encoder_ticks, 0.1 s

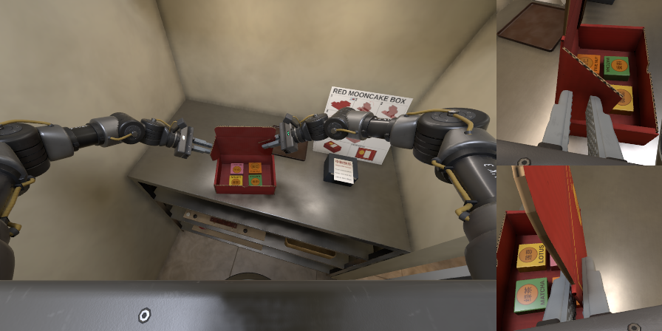R joints 76 28 -108 73 -14 26 48, 630 -68 1026, 13 82 -55, 97 1 24, 8. L joints 73 39 -103 77 -20 29 40, 611 153 1023, 14 -82 -56, -97 0 -24, 16. Torso joints 907. Base. Head 0 54. Camera 122 1 1593, 58 0 -81, 0 -100 0
2916,2372,815,2877,1891,2346,2592,8,2884,2494,879,2926,1819,2380,2502,16,907,0,0,2048,2048,2668

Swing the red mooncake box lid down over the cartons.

2900,2403,808,2949,1944,2258,2537,0,2865,2503,880,2994,1835,2297,2490,16,907,0,0,2048,2049,2666
